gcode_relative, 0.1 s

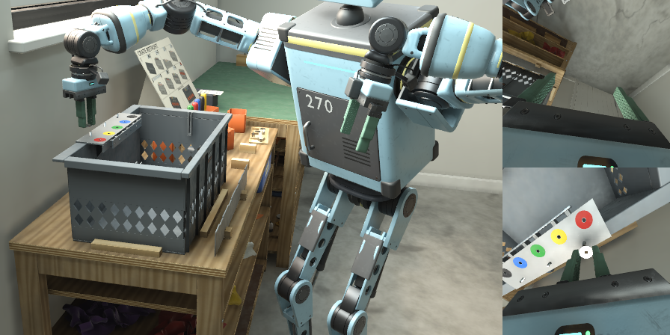R 589 -455 278, 0 0 -100, 95 31 0, 23. L 368 249 383, 16 -13 -98, 62 78 0, 110. Base. Camera 1253 840 703, -66 -66 -36, -72 69 5

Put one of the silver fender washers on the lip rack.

T1 G91 G1 X-0.4 Y0.9 Z-0.9 A0.0 B0.0 C0.0 S11.7
